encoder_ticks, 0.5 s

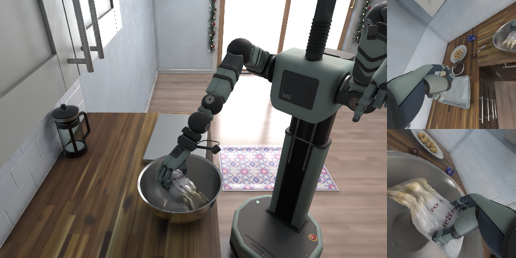R joints 123 -14 7 69 10 -9 12, 698 -79 106, 14 1 -99, 99 -3 14, 60, tips 13 -4 104, 17 67 105, 3 70 106, -10 71 102. L joints 159 -3 -54 63 -75 -43 34, 510 325 452, 0 0 -100, -100 0 0, 0, tips 28 -66 79, 24 -93 102, 4 -34 54, -8 -31 50. Torso joints 777. Camera 1113 426 734, -59 -59 -55, -71 70 0
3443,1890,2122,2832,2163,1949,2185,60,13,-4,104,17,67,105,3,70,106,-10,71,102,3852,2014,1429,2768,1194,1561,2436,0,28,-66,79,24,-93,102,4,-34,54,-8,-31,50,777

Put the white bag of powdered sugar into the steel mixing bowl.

3383,1887,2115,2822,2168,1998,2190,43,13,8,105,17,61,104,3,65,105,-10,69,102,3853,2013,1427,2771,1194,1563,2434,0,28,-66,79,24,-93,102,4,-34,54,-8,-31,49,777
